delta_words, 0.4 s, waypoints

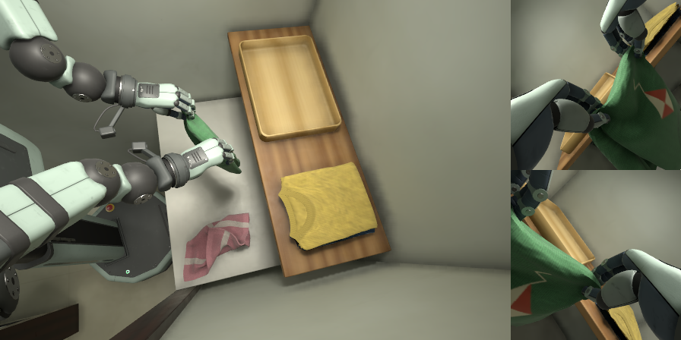R -25 522 209, 40 88 25, 75 -47 47, 4, tips 13 33 103, 18 51 105, 4 47 106, -11 43 102. L -113 524 306, 47 88 5, -88 48 -8, 2, tips 14 -36 104, 17 -52 106, 4 -50 105, -10 -45 102. Base. Camera 965, 9 94 32, 99 -10 0

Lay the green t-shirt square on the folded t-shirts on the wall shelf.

R right 0 close 3t502517493i499490497m500491496r500500500 L right 0 close 2t501479490i500514495m500507497r501503499 B497540361
